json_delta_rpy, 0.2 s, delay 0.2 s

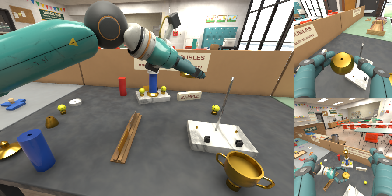R 442 -148 1299, 78 58 -23, 58 -81 -5, 126, tips 0 -75 146, 12 74 147, -12 74 147. L 547 -56 973, 51 -76 -41, -85 -50 -13, 51, tips 0 35 145, 12 -28 146, -12 -38 146. Base. Head 9 26. Camera 198 14 1049, 89 14 -44, 16 -99 0

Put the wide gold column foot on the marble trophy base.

{"left": {"position": {"x": -6.3, "y": -28.4, "z": 6.4}, "rotation": {"roll": 0.0, "pitch": 0.1, "yaw": -1.4}, "grip": 0.29}}
